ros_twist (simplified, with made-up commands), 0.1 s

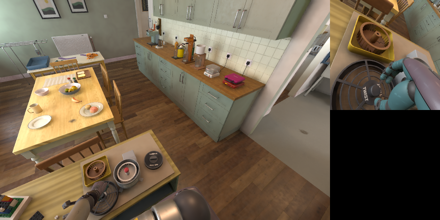R 441 316 867, 0 0 -100, 94 -35 0, 39, tips 15 20 125, 24 74 125, 7 74 125, -10 40 66, -21 40 59. Base. Camera 15 115 1765, 66 -38 -65, -49 -87 0

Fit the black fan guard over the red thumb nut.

twist: {linear: {x: 0.003, y: 0.005, z: -0.071}, angular: {x: 0.00, y: 0.00, z: 0.00}}
gripper: {position: 0.031}
thumb: {thumb_x: 0.000, thumb_y: 0.014, thumb_z: 0.000}
index: {index_x: 0.000, index_y: -0.019, index_z: 0.000}
middle: {middle_x: 0.000, middle_y: -0.019, middle_z: 0.000}
ring: {ring_x: 0.000, ring_y: 0.000, ring_z: 0.000}
little: {little_x: 0.000, little_y: 0.000, little_z: 0.000}
cmd_vel: {linear: {x: 0.000, y: 0.000}, angular: {z: 0.00}}
